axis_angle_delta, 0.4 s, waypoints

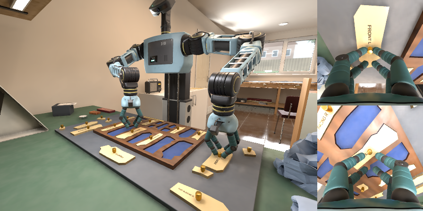R 446 94 65, 0 -1 -100, 75 -66 0, 21, tips 18 -18 131, 19 19 131, -19 13 129, -19 -13 130. L 394 474 42, -17 0 -98, -1 -100 0, 10, tips 19 13 131, 19 -13 131, -19 -12 131, -19 11 130. Base. Camera 866 581 281, -77 -60 -20, -62 79 0

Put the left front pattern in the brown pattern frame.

right position: -0.9 -9.1 0.7; rotation: 0.00 0.00 1.00 29.1; gripper: 2.1; thumb: 0.0 0.0 0.0; index: 0.0 0.0 0.0; middle: 0.0 0.5 0.1; ring: 0.0 -0.4 0.1
left position: 0.1 -0.4 3.7; rotation: -0.02 0.02 1.00 3.5; gripper: 0.0; thumb: 0.0 -0.5 -0.2; index: 0.0 0.9 -0.4; middle: 0.0 0.6 -0.3; ring: 0.0 -0.6 -0.3
base: 0.0 0.0 0.0
